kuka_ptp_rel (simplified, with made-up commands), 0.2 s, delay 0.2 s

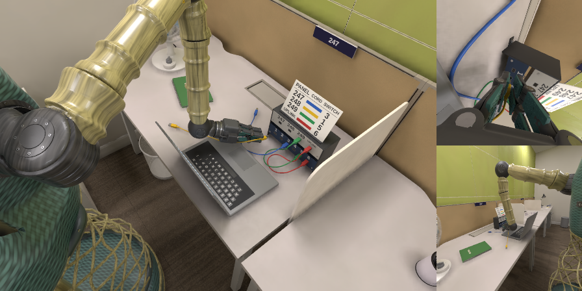R joints 109 11 -11 120 -127 -75 -85, 567 -578 62, 32 -91 -27, 22 -20 95, 11. Torso joints 668. Base. Camera -178 -601 895, 61 15 -78, 25 -97 1

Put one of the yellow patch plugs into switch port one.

PTP_REL {A1 -1.21, A2 0.25, A3 -0.60, A4 -1.41, A5 -1.62, A6 -1.36, A7 1.28}
GRIP(0.0)
